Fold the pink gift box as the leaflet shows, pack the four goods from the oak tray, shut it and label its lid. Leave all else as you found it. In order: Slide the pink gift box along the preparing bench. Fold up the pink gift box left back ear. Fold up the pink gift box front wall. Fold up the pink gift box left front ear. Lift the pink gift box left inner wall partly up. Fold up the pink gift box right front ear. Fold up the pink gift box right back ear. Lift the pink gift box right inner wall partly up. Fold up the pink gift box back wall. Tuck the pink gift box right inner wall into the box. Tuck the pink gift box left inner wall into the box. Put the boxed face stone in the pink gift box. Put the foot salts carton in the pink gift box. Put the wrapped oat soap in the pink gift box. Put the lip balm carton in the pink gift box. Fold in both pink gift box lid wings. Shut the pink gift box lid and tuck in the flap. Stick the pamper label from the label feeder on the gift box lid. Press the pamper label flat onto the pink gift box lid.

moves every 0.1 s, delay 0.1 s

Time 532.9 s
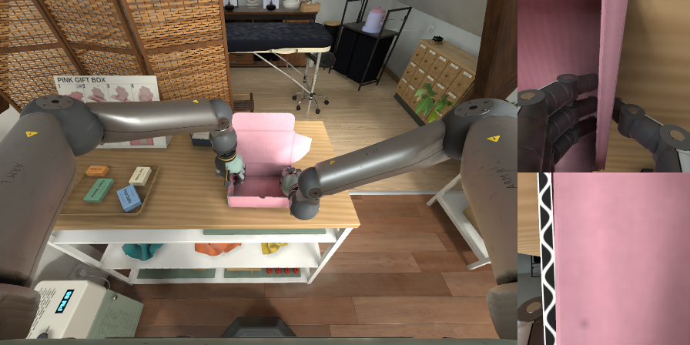C549 R531643370504552586400500504005t500489644i523511645m500511645r477500641e589552316 L477649373501598519400500505003t500511642i523489644m500489644r477490643e421552319 E500549

hold
hold
L501506500t500486494i500506498m500508498r500509497
Lt500497499i500502500m500502500r500502500
L502505500t500501500i500499500m500499500r500499500
hold
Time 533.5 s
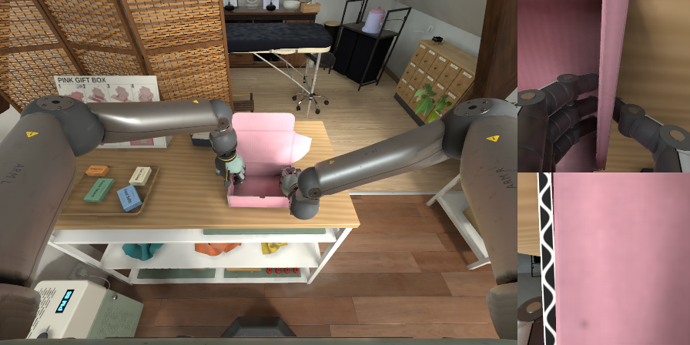C549 R531643370504551586400500504005t500489644i523511645m500511645r477500641e589552316 L477649373501598520400500505004t500511642i523489644m500489645r477490644e421552319 E500549

L501503499i500499500m500499500r500499500
L501499498t500500499i500498500m500498500r500499500
L501497498503500500500i500498500r500498500
L501496499506500500500
L500495498511500500500e488494496
